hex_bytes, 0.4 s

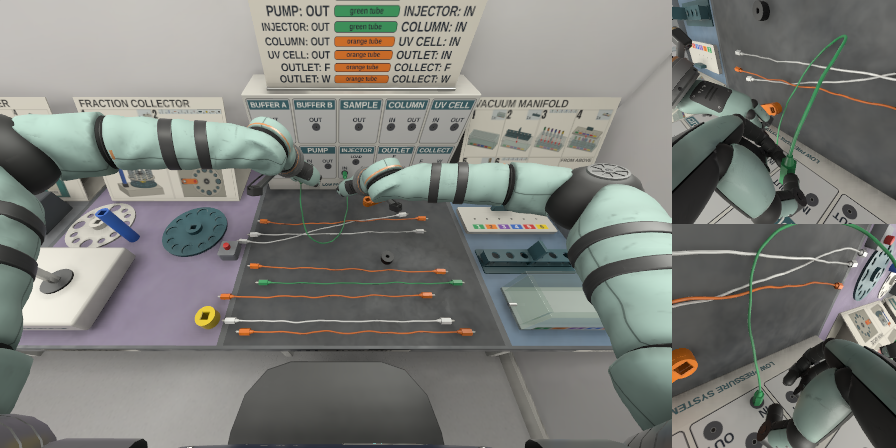R 51 420 482, 21 44 87, -90 44 0, 14, tips 14 21 90, 14 58 92, 5 37 62. L -86 374 444, -30 63 71, -90 -43 0, 3, tips 15 -27 91, 15 -49 91, 6 -38 53. Base. Head 0 46. Camera 1389, 0 79 62, 100 0 0

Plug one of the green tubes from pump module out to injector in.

8D66086AD7EDAB77FBD518008008008008008008008008007255CD8307FA81C81DFFF8008008008008008008008008007FC7FF7FE800800
